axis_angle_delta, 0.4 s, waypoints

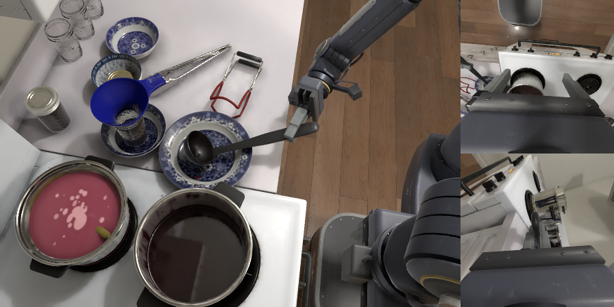R 479 -111 991, 31 94 -16, 27 8 96, 7. L 391 213 1209, 0 0 -100, 0 100 0, 110. Camera 545 300 1678, 7 -44 -89, -98 -19 1

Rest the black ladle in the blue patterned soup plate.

right position: 0.0 0.0 -1.0; rotation: -0.73 -0.57 -0.37 0.1; gripper: 0.0
left position: 0.0 0.0 0.0
